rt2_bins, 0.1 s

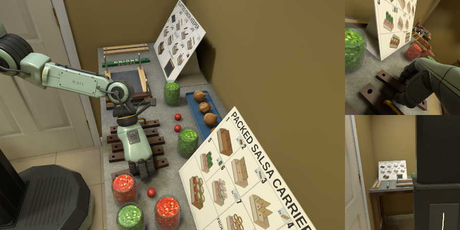R 637 -291 19, 1 0 -100, 22 -98 0, 32, tips 19 30 149, 31 82 150, 8 81 150, -13 49 80. Base. Camera 651 -786 711, 12 72 -68, 99 -14 2

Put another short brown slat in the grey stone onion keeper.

0 128 128 128 128 128 128 203 128 128 128 128 127 128 128 127 128 128 128 128 128 128 128
